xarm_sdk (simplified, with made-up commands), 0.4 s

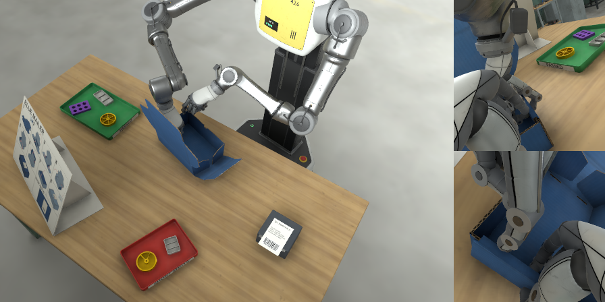R 574 -182 823, -4 -35 -94, 13 93 -35, 2, tips 17 35 121, 20 59 119, 7 49 68, -11 47 60. L 473 -153 884, 11 -26 -96, -94 30 -18, 50, tips 11 -5 134, 16 -96 135, 6 -47 80, -11 -43 71. Base. Camera 1223 614 2052, -47 -36 -81, -65 76 4
right.set_servo_cartesian([573.5, -181.8, 822.6, -159.6, 0.4, 172.5])
right.set_gripper_position(18)
right.move_thumb(17.3, 35.3, 121.3)
right.move_index(20.2, 58.9, 119.2)
right.move_middle(7.2, 48.7, 67.6)
right.move_ring(-11.0, 47.3, 59.7)
left.set_servo_cartesian([473.1, -153.0, 883.7, -169.1, -12.3, -109.9])
left.set_gripper_position(414)
left.move_thumb(11.1, -4.9, 134.2)
left.move_index(16.2, -96.1, 134.9)
left.move_middle(6.3, -47.0, 80.0)
left.move_ring(-10.6, -43.5, 71.5)
base.move(0.0, 0.0, 0.0)

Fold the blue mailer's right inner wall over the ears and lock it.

right.set_servo_cartesian([573.9, -180.3, 817.3, -160.3, 0.1, 172.2])
right.set_gripper_position(0)
right.move_thumb(18.3, 48.6, 118.1)
right.move_index(20.3, 58.3, 118.9)
right.move_middle(7.2, 48.4, 67.4)
right.move_ring(-11.0, 46.0, 60.7)
left.set_servo_cartesian([473.5, -151.5, 856.7, -171.9, -11.9, -109.3])
left.set_gripper_position(394)
left.move_thumb(10.9, -5.0, 134.1)
left.move_index(16.4, -91.4, 135.8)
left.move_middle(6.3, -47.0, 79.9)
left.move_ring(-10.8, -42.8, 71.7)
base.move(-0.1, 0.0, 0.0)
